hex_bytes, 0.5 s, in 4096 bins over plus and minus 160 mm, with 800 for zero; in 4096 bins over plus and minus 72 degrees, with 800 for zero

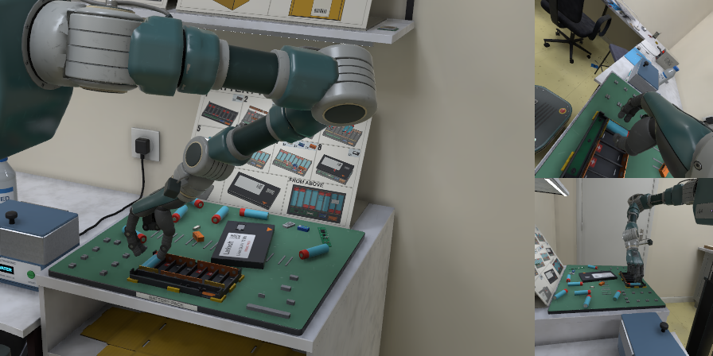R -190 623 1285, -3 100 -1, -93 -2 36, 29, tips 15 25 124, 24 69 125, 6 69 125, -10 41 62, -22 39 56. Base. Camera 677, 2 34 94, 100 -4 0

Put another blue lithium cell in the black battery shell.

5C97EE7508047E8B1FB108008008008008008008008008008018078218087FF814800800800
